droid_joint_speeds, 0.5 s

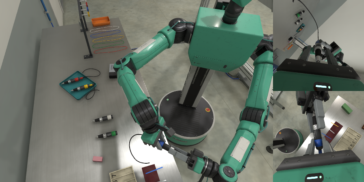R joints 79 33 -58 75 -90 93 -40, 725 -185 235, 9 41 -91, 98 -18 1, 25. L joints 63 -2 -35 45 117 -74 45, 734 -136 232, -18 -98 1, 54 -9 83, 52. Torso joints 639. Camera 999 -200 936, -57 -19 -80, -31 95 0

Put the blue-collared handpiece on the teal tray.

[-0.13, 0.49, 0.09, 0.43, -0.03, -0.09, 0.47, 1.00, -0.02, 0.17, 0.09, 0.03, 0.03, -0.18, 0.00, 0.53, 0.000]
